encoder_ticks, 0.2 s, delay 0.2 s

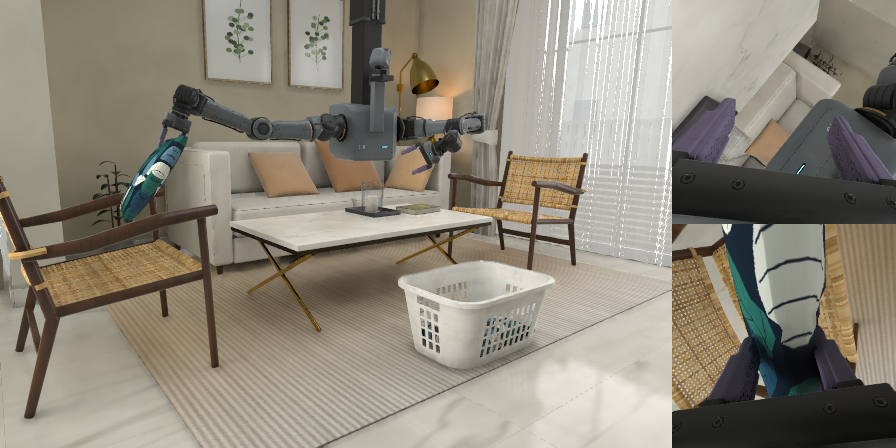R joints 29 81 62 33 -45 -96 -40, 132 -983 774, -4 -37 -93, 4 93 -37, 52. L joints 96 37 -97 106 -56 64 -37, 325 25 708, -74 -52 -43, -14 -51 85, 94. Torso joints 18. Base. Camera 2037 -1339 815, -85 49 -18, 50 87 1
2375,2974,2749,2422,1538,957,1598,52,3144,2470,941,3254,1416,2779,1630,94,18,0,0,2048

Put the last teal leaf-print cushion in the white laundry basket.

2362,2970,2762,2431,1526,956,1610,44,3145,2472,940,3254,1415,2780,1629,94,18,2,92,2052
